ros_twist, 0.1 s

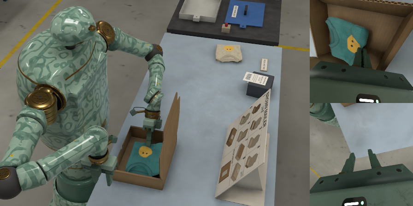R 295 -313 224, 1 0 -100, 100 4 1, 39. L 331 62 43, 3 -47 -88, -6 88 -48, 4. Base. Camera 767 -1092 1366, -25 71 -66, 95 32 -1

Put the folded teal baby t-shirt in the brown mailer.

right_twist: {linear: {x: 0.000, y: 0.000, z: 0.000}, angular: {x: 0.00, y: 0.00, z: 0.00}}
right_gripper: {position: 0.039}
left_twist: {linear: {x: 0.006, y: 0.009, z: -0.001}, angular: {x: 0.00, y: 0.00, z: 0.00}}
left_gripper: {position: 0.000}
cmd_vel: {linear: {x: 0.000, y: 0.000}, angular: {z: 0.00}}
